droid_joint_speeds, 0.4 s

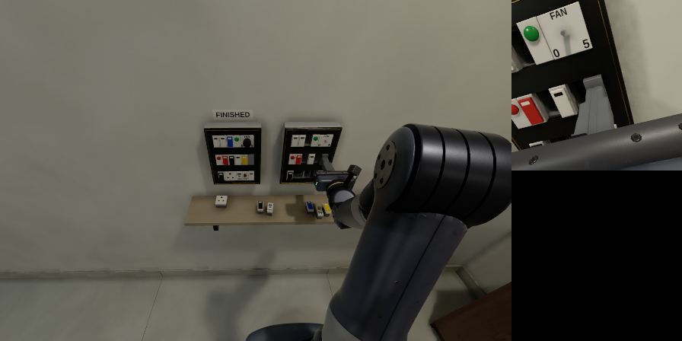R joints 19 27 117 -23 -57 13, 577 -100 1036, 100 0 3, 0 -100 0, 0. Torso joints 423. Base. Camera 23 152 1459, 77 -1 -64, -2 -100 0

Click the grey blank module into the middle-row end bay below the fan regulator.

[-0.02, 0.05, -0.07, 0.02, 0.03, -0.01, 1.00, 0.000, 0.000, 0.000, 0.000]
